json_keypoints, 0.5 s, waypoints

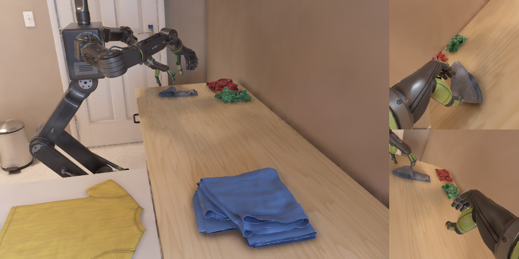R 476 -232 1031, 12 13 -98, 69 71 18, 43, tips 15 18 124, 21 76 125, 4 76 125, -12 76 122, -28 78 109. L 423 162 859, 21 -5 -98, -94 27 -22, 62, tips 15 -8 124, 21 -85 125, 4 -85 125, -13 -86 122, -28 -88 109. Base. Camera 227 -1776 1423, 17 90 -41, 98 -19 -2
{"right": {"points": [461.7, -247.1, 1148.9, 454.5, -253.8, 1025.2, 497.5, -209.5, 1036.2], "thumb": [15.1, 17.9, 124.3], "index": [21.0, 75.6, 124.9], "middle": [4.3, 75.7, 124.8], "ring": [-12.4, 75.9, 121.8], "little": [-27.8, 78.2, 109.4]}, "left": {"points": [397.3, 168.7, 975.8, 384.5, 173.3, 849.7, 461.7, 151.0, 867.9], "thumb": [15.0, -7.9, 124.1], "index": [21.1, -85.4, 125.4], "middle": [4.3, -85.1, 124.9], "ring": [-12.7, -85.9, 121.7], "little": [-27.5, -87.9, 109.3]}, "base": [0.0, 0.0, 0.000]}

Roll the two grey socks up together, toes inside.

{"right": {"points": [461.8, -246.7, 1148.8, 454.7, -253.5, 1025.1, 497.7, -209.1, 1036.1], "thumb": [15.2, 17.8, 124.1], "index": [21.0, 76.3, 124.7], "middle": [4.3, 76.5, 124.8], "ring": [-12.5, 75.6, 121.6], "little": [-27.8, 78.3, 109.4]}, "left": {"points": [387.7, 174.0, 975.7, 375.9, 179.0, 849.4, 452.0, 153.0, 868.3], "thumb": [15.0, -7.5, 124.2], "index": [21.1, -85.6, 125.4], "middle": [4.3, -85.2, 124.9], "ring": [-12.6, -86.1, 121.7], "little": [-27.4, -87.9, 109.3]}, "base": [-0.1, 0.1, 0.000]}
